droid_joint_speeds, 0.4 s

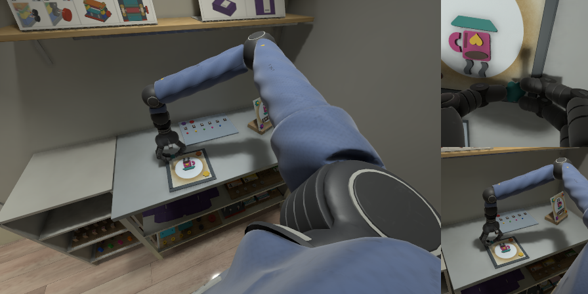R joints 101 42 -116 103 -70 3 79, 751 -269 835, -1 0 -100, 31 95 -1, 17, tips 0 -23 159, 15 17 160, -15 17 160. Torso joints 675. Camera 119 -61 1495, 54 -48 -69, -66 -75 0

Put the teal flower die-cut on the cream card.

[-0.06, -0.02, 0.00, -0.04, 0.03, -0.03, 0.06, 0.91, 0.000, 0.000, 0.000, 0.000, 0.000, 0.000, 0.000, 0.000, 0.000, 0.000]
